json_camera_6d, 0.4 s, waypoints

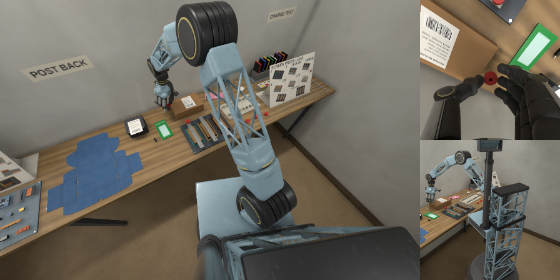R -285 -246 948, -9 47 88, -53 72 -44, 28, tips 0 -25 175, 30 23 177, 0 26 178, -30 22 177. Base. Camera 804, 0 -53 -85
{"arm": {"position": [-0.285, -0.246, 0.948], "rotation": [0.842, 0.508, -0.183, -0.533, 0.725, -0.437], "gripper": 0.028, "thumb": [0.000, -0.025, 0.175], "index": [0.030, 0.023, 0.177], "middle": [0.000, 0.026, 0.178], "ring": [-0.030, 0.022, 0.177]}, "base": [0.000, 0.000, 0.000]}

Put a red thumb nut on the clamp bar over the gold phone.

{"arm": {"position": [-0.127, -0.220, 0.931], "rotation": [0.697, 0.656, -0.288, -0.714, 0.598, -0.365], "gripper": 0.013, "thumb": [0.000, -0.022, 0.174], "index": [0.030, 0.023, 0.177], "middle": [0.000, 0.021, 0.177], "ring": [-0.030, 0.022, 0.177]}, "base": [0.000, 0.000, 0.000]}
